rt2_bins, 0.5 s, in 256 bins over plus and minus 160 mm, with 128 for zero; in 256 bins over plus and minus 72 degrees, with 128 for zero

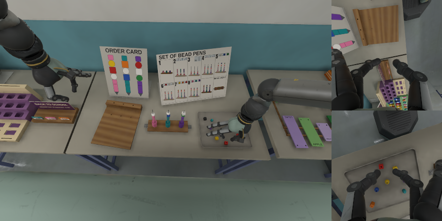R 388 -295 89, -16 11 -98, 22 97 8, 27, tips 0 -23 145, 23 102 129, 0 21 147, -23 102 129. L 446 376 334, 0 -1 -100, -95 30 0, 27, tips 0 23 144, 23 -100 131, 0 -22 146, -23 -102 129. Base. Head 2 59. Camera 123 2 766, 52 2 -86, 4 -100 0

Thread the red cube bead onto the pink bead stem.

0 127 119 100 127 129 131 201 128 128 128 128 128 128 128 128 128 128 128 128 128 128 128 128 128 128 200 128 128 128 128 128 128 128 128 128 128 128 128 128 128 128 128 128
